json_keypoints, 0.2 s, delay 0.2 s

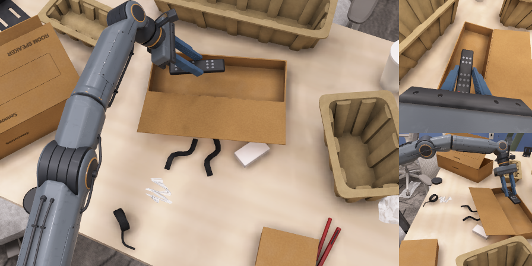R 974 18 97, 29 -55 -78, -89 -46 -1, 41. Camera 231 -352 1287, 41 20 -89, 41 -91 -2
{"arm": {"points": [938.9, 83.8, 191.0, 1000.7, 31.6, 97.3, 946.4, 3.7, 96.9]}}

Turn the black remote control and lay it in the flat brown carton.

{"arm": {"points": [939.8, 80.3, 155.4, 995.9, 28.7, 59.2, 949.9, 5.3, 58.7]}}
